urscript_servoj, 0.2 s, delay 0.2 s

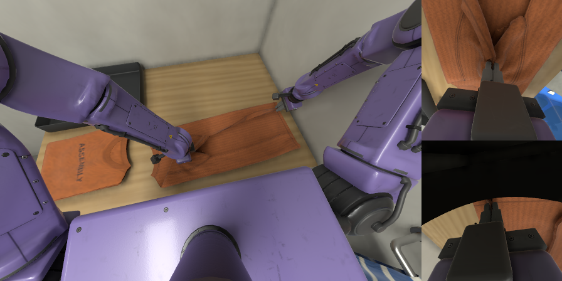R joints 140 25 -20 108 17 -15 46, 470 -446 836, 25 0 -97, -97 -6 -25, 6. L joints 146 -10 39 135 -74 -24 35, 319 53 853, 19 0 -98, -98 -6 -19, 5. Torso joints 732. Base. Head -12 66. Camera 108 -12 1424, 40 -8 -91, -21 -98 0
servoj([2.4358, 0.4355, -0.3473, 1.8910, 0.3054, -0.2679, 0.8012]) # right
rq_move(239) # right
servoj([2.5505, -0.1768, 0.6846, 2.3486, -1.3000, -0.4198, 0.6082]) # left
rq_move(242) # left
set_torso([0.732])
set_base([0.000, 0.000, 0.0000])
set_head([-0.2082, 1.1529])

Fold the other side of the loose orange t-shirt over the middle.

servoj([2.4370, 0.4325, -0.3556, 1.9102, 0.3001, -0.2545, 0.7951]) # right
rq_move(235) # right
servoj([2.5281, -0.1687, 0.6906, 2.3455, -1.2996, -0.4392, 0.6132]) # left
rq_move(238) # left
set_base([0.000, 0.000, -0.0001])
set_head([-0.2077, 1.1518])
